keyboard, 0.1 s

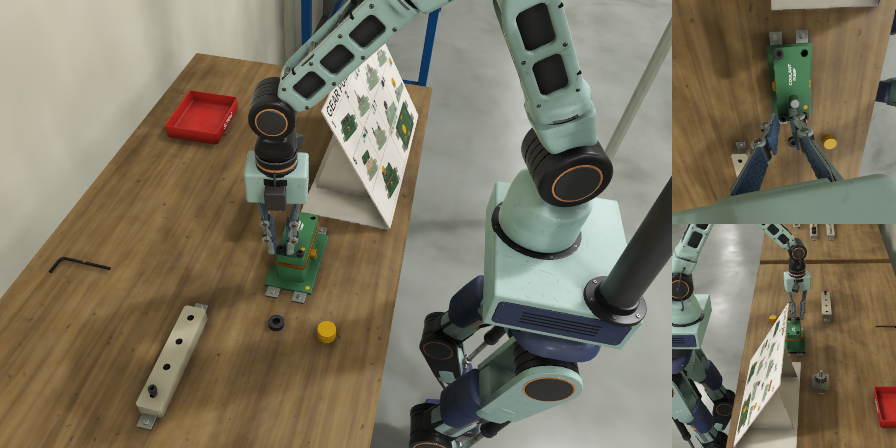R -72 719 640, 0 100 0, 100 0 -1, 19. Base. Camera 822, 3 72 69, 100 -3 0

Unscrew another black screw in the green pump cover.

> e11
